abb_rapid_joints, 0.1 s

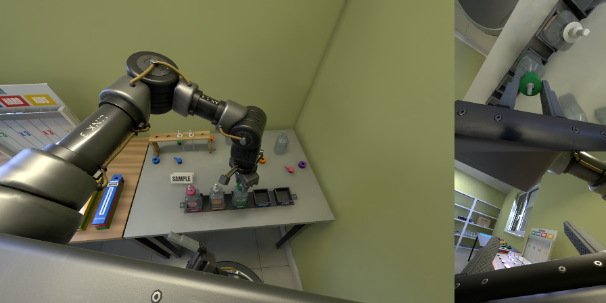R joints -20 3 -49 112 -36 18 -41, 154 172 263, 14 85 50, 78 -41 47, 110. L joints 93 -1 -112 100 -68 0 138, 437 6 146, 0 0 -100, 79 61 0, 34. Torso joints 804. Base. Head 9 51. Camera 125 12 715, 63 10 -77, 15 -99 0
T_ROB_R: MoveAbsJ [-19.9,2.8,-49.3,111.6,-36.5,17.6,-40.8], vmax, fine, tool0;
T_ROB_R: g_MoveTo 110.0;
T_ROB_L: MoveAbsJ [93.3,-1.1,-111.9,100.0,-67.6,-0.5,138.1], vmax, fine, tool0;
T_ROB_L: g_MoveTo 34.4;
Set_torso [804.1];
Set_base [0.0,0.0,0.0];
Set_head [8.8,50.5];

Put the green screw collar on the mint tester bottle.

T_ROB_R: MoveAbsJ [-19.9,2.8,-49.2,111.7,-36.5,17.5,-40.8], vmax, fine, tool0;
T_ROB_L: MoveAbsJ [93.5,-1.1,-111.8,100.3,-67.8,-0.4,138.4], vmax, fine, tool0;
T_ROB_L: g_MoveTo 29.9;
